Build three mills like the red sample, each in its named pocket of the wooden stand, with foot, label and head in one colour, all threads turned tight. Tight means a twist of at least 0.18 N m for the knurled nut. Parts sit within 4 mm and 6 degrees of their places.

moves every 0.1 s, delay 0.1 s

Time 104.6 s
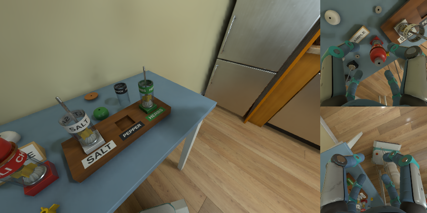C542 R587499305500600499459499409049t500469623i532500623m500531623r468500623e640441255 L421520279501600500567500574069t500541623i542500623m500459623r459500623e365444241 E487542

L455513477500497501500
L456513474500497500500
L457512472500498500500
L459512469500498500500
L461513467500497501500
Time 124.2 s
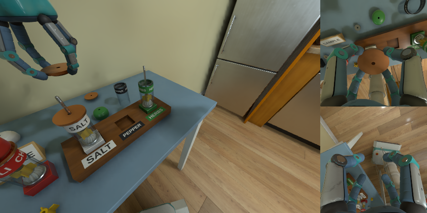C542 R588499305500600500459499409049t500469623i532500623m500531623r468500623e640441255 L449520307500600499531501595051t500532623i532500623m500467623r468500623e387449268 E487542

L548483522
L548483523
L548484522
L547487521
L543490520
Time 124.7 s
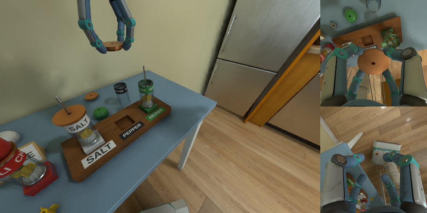C542 R588499305500600500459499409049t500469623i532500623m500531623r468500623e640441255 L476512319500600500531500595051t500532623i532500623m500467623r468500623e411448280 E487542

L533496515
L521501509
L509502504
L502500501
hold
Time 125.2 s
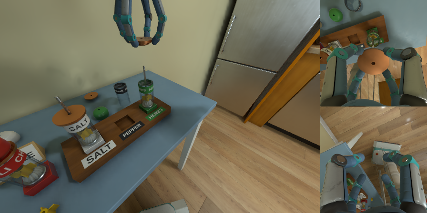C542 R588499305500600499459499409049t500469623i532500623m500531623r468500623e639441255 L488511325500600500531500595051t500532623i532500623m500467623r468500623e429450283 E487542

hold
L500506499
L500514499
L499521499
L499523499i486501496m499515496r515501496
L500520499i486501496m499515496r515501496
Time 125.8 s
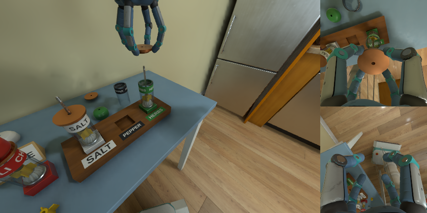C542 R588499305500600499459499409049t500469623i532500623m500531623r468500623e640441255 L488517325500600500530500595051t500532623i532500623m500467623r468500623e428453284 E487542

L500516499i486501496m499515496r515501496
L500511499i486501496m499515495r515501495
L500506499i486501496m499516495r515501495
L500502499i486501496m499516495r515501495
Li486501496m499515495r515501495
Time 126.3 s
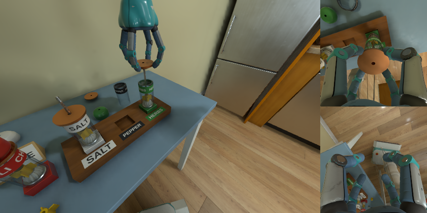C542 R588499305500600499459499409049t500469623i532500623m500531623r468500623e640441255 L488526325500600500531499595051t500531623i532500623m500467623r468500623e429457284 E487542

Li486501496m499515495r515501495
Li486501496m499515495r515501495
L500500499i486501496m499515496r515501496
L500505499i486501496m499515496r515501496
L500512499i486502496m499515496r515501496
L500517500i486502496m499515495r515502495
L501519500i486502496m499515495r515502495
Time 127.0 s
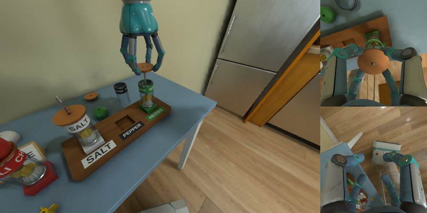C542 R588499305500600500459499409049t500469623i532500623m500531623r468500623e640441255 L488529325500600500530500595051t500531623i532500623m500467623r468500623e429459284 E487542

L501517499i486502496m499515495r515502495
L500513499i486502496m499515495r515502495
L500509499i486502496m499515496r515502496
L500506499i486502496m499515496r515502496
L500502499i486502496m499515496r515502496
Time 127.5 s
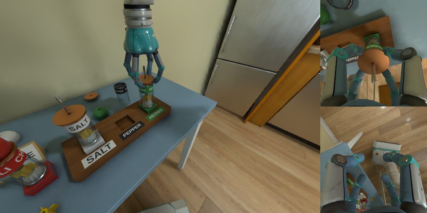C542 R588499305500600499459499409049t500469623i532500623m500531623r468500623e640441255 L488537325500600500531500595051t500532623i532500623m500467623r468500623e430464285 E487542

Li486502496m499515495r515502495
Li486502496m499515495r515502495
L500499500i486502496m499515495r515502495
Li486502496m499515495r515502495
Lt500493498i489501497m499512497r511501497
Lt500497499i496500499m500504499r504500499
Lt500501500i501500500m500499500r499500500
Lt500502500i502500500m500498500r498500500
Lt500503500i503500500m500497500r497500500
Lt500504500i504500500m500496500r496500500
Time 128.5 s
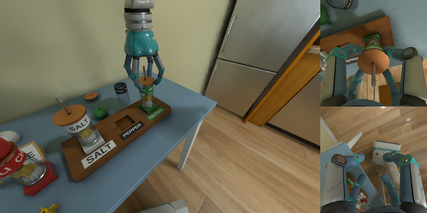C542 R588499305500600499459499409049t500469623i532500623m500531623r468500623e640441255 L488538325500600500531499595055t500534623i534500623m500465623r466500623e430465285 E487542

L500498499t500507500i507500500m500493500r493500500
L500491499m500495500
L500482499500499500500
L500470499500498500500t500502500
L500460499499497501500
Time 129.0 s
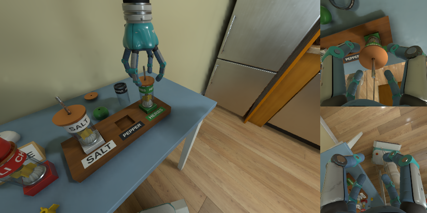C542 R588499305500600499459499409049t500469623i532500623m500531623r468500623e640441255 L488534325500600500530500595068t500541623i541500623m500459623r459500623e430463285 E487542

L497453500500496500500
L493455499500496500500
L482468498500496500500
L472486497500496500500
L463506498500496500500e469498495
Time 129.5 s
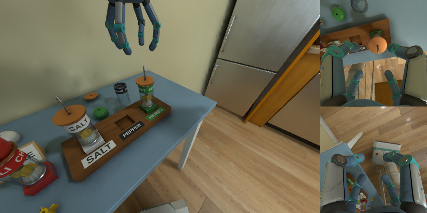C542 R588499305500600500459499409049t500469623i532500623m500531623r468500623e639441255 L483514325500600500523500597069t500541623i541500623m500459623r459500623e425451283 E487542

L459522498500496500500e468506495
L459531497500496500500
L461535497499496500500
L463537497500496500500
L465538497500495500500
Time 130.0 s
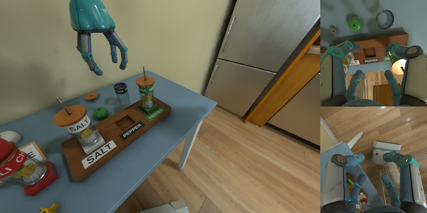C542 R588499305500600499459499409049t500469623i532500623m500531623r468500623e640441255 L464526324500600500516500599069t500541623i541500623m500459623r459500623e408455280 E487542

L467540497500495500500
L469541497500496501500
L474541498500496501500
L480539499500496500500
L488531499500497500500
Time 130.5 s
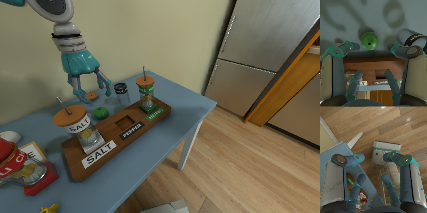C542 R588499305500600499459499409049t500469623i532500623m500531623r468500623e640441255 L445551323500600500507500600069t500541623i541500623m500459623r459500623e398467277 E487542

L495520499501498500500
L499509499
hold
hold
hold
L500506499t500498500i496500500m500504500r504500500
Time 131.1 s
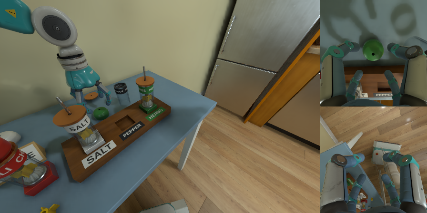C542 R588499305500600500459499409049t500469623i532500623m500531623r468500623e640441255 L443559323500600500505500600069t500541623i541500623m500459623r459500623e397473276 E487542

L500514498t500494499i491500499m500509499r509500499
L500521498t500498500i497500500m500503500r503500500
L500522499500500500500t500501501i502500501m500498501r498500501
L500518499t500503501m500495501
L500511499r497500500
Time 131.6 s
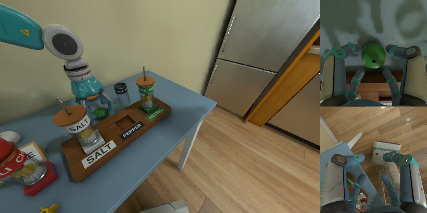C542 R588499305500600499459499409049t500469623i532500623m500531623r468500623e640441255 L443567323500600500505500600062t500538623i537500623m500463623r463500623e399478276 E487542

L500505500
hold
hold
hold
Lt500492500i491500500m500509500r508500500
Lt500488500i488500500m500512500r512500500
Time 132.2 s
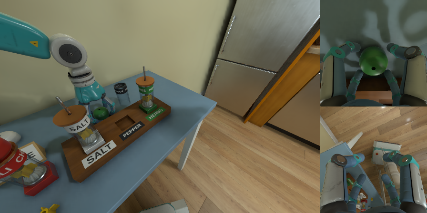C542 R588499305500600499459499409049t500469623i532500623m500531623r468500623e640441255 L443571323500600500505500600067t500540623i540500624m500460623r460500623e400481276 E487542

Lt500488500i487500500m500512500r512500500
Lt500494500i497500499m500506500r506500500
Lt500496499i493500498m500506498r505500499
L500499499t500492497i487500495m500513495r512500496
Lt500489495i482500493m500518493r516500494
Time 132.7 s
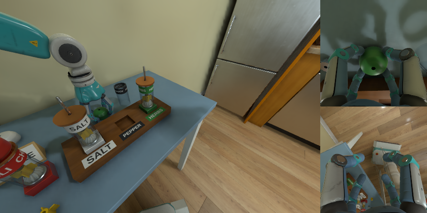C542 R588499305500600499459499409049t500469623i532500623m500531623r468500623e640441255 L443571323500600500505500600049t500531624i531500623m500469624r469500623e400481276 E487542

L500498499i483500494m500517494
L500491499m500516495
L501482499
L503470500
L505460500
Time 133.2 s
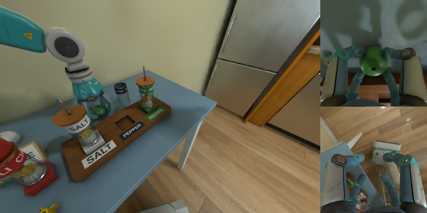C542 R588499305500600499459499409049t500469623i532500623m500531623r468500623e640441255 L443566323500600500505500600047t500530623i530500623m500470623r470500623e399479276 E487542

L511453501
L516451500
L523452501e510471506
L526454501
L530456501
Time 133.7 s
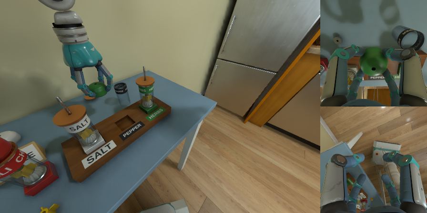C542 R588499305500600499459499409049t500469623i532500623m500531623r468500623e640441255 L452542323500600500505500600047t500530623i530500623m500470623r470500623e399464277 E487542

L533458501
L535460502
L537462502
L538463502
L538465501
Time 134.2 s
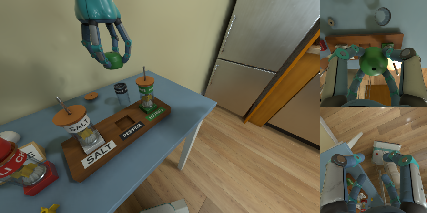C542 R588499305500600499459499409049t500469623i532500623m500531623r468500623e640441255 L470521324500600500505500600047t500530622i530500623m500470623r470500623e411453281 E487542

L537468501
L535474501
L526486501
L516497500
L507501500
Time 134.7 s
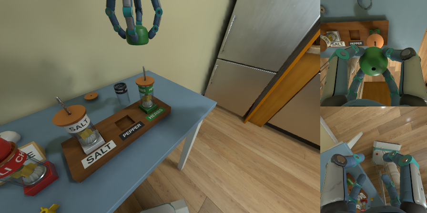C542 R588499305500600500459499409049t500469623i532500623m500531623r468500623e639441255 L487509325500600500505500600047t500530622i530500623m500470623r470500623e427447283 E487542

hold
hold
hold
hold
L500506499
L500514499
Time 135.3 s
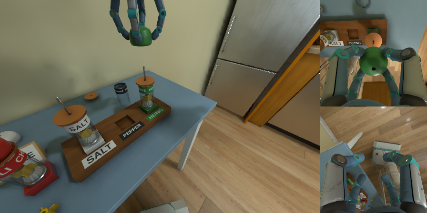C542 R588499305500600499459499409049t500469623i532500623m500531623r468500623e640441255 L488509325500600500505500600047t500530622i530500623m500470623r470500623e429448283 E487542

L500520498
L500522499
L500521499
L500518499
L500512499
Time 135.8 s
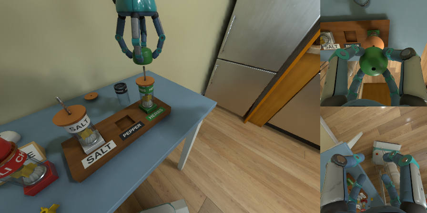C542 R588499305500600499459499409049t500469623i532500623m500531623r468500623e640441255 L488520325500600500505500600047t500530622i530500623m500470623r470500623e429453284 E487542

L500507499
hold
L500500499
hold
hold
L500504499
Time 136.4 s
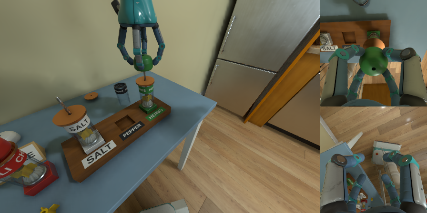C542 R588499305500600499459499409049t500469623i532500623m500531623r468500623e640441255 L488524325500600500505500600047t500530622i530500623m500470623r470500623e429456284 E487542

L500510499
L500516499
L500518500
L500515499
L500509499t500490497i485500495m500516494r516500494
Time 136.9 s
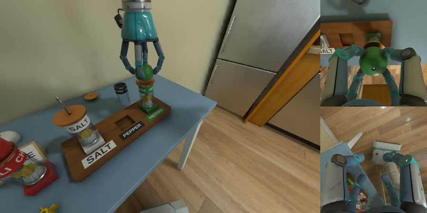C542 R588499305500600499459499409049t500469623i532500623m500531623r468500623e640441255 L488532325500600500505500600047t500530622i530500623m500470623r470500623e430460284 E487542

L500504499
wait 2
Lt500492498i488500497m500512496r512500496
Lt500497499i496500499m500504499r504500499
Lt500501500i501500500m500499500r499500500
Lt500502500i502500500m500498500r498500500
Lt500503500i503500500m500497500r497500500
L500497500t500504500i504500500m500496500r496500500
L500490500t500507500i507500500m500493500r493500500
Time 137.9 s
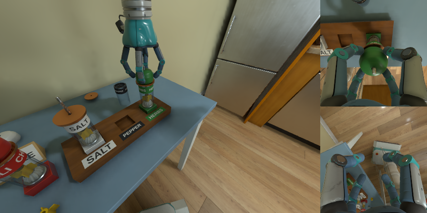C542 R588499305500600499459499409049t500469623i532500623m500531623r468500623e640441255 L488534325500600500505500600052t500532623i533500623m500467623r467500623e430461285 E487542

L500481499500498500500t500506500
L499469498500495500500i505500500
L496461497500491500500
L483464493500489500500
L469473489500489500500t500501500m500499500
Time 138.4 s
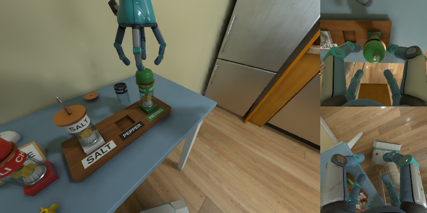C542 R588499305500600499459499409049t500469623i532500623m500531623r468500623e640441255 L487522324500600500497500600065t500539623i539500623m500461623r461500623e428454284 E487542

L457485485500489500500
L451494483500488500500
L449502482499487500500r499500500
L450506482499487500500
L450509482500488500500e459496479
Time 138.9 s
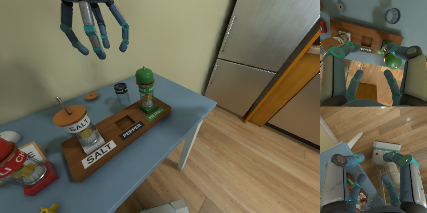C542 R588499305500600499459499409049t500469623i532500623m500531623r468500623e640441255 L465515317500600500475500597067t500540623i540500623m500460623r461500623e405447278 E487542

L450510482500488500500
L451511482500487500500
L451513482500487501500
L451514483499488501500
L452514483499488500500
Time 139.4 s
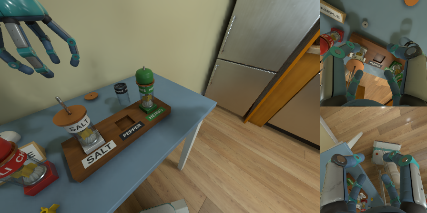C542 R587499305500600499459499409049t500469623i532500623m500531623r468500623e640441255 L438522308500600501453500588067t500540623i540500623m500460623r460500623e383446264 E487542

L452514483500487500500
L452515482500487500500
L452516482500488500500
L452516483500488501500e480503469
L452516483500488501500e483502470
